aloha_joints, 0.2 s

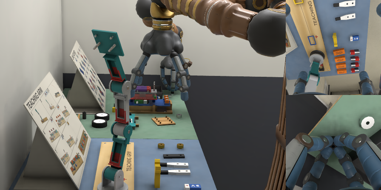R joints 2 87 114 111 -78 -69 -116, 397 -655 34, 0 0 -100, 100 0 0, 9, tips 0 -15 178, 14 0 179, 0 14 178, -14 -1 179. L joints 75 88 -80 135 96 -98 98, 480 332 287, 0 0 -100, -78 -63 0, 195, tips 0 110 179, 110 0 179, 0 -110 179, -110 0 179. Torso joints 387. Base. Camera 506 1751 652, 2 -96 -27, -100 -2 2
[1.317, 1.545, -1.400, 2.352, 1.670, -1.705, 1.717, 1.00, 0.000, 0.110, 0.179, 0.110, 0.000, 0.179, 0.000, -0.110, 0.179, -0.110, 0.000, 0.179, 0.038, 1.523, 1.994, 1.939, -1.360, -1.199, -2.028, 0.04, 0.000, -0.015, 0.178, 0.014, 0.000, 0.179, 0.000, 0.014, 0.178, -0.014, -0.001, 0.179, 0.387, 0.000, 0.000, 0.000]

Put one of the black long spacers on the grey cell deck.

[1.318, 1.544, -1.400, 2.353, 1.670, -1.705, 1.717, 1.00, 0.000, 0.110, 0.179, 0.110, 0.000, 0.179, 0.000, -0.110, 0.179, -0.110, 0.000, 0.179, 0.025, 1.547, 1.963, 1.966, -1.387, -1.222, -2.028, 0.00, 0.000, 0.000, 0.170, -0.008, 0.000, 0.165, 0.000, -0.008, 0.165, 0.008, 0.000, 0.165, 0.387, 0.000, 0.000, 0.000]
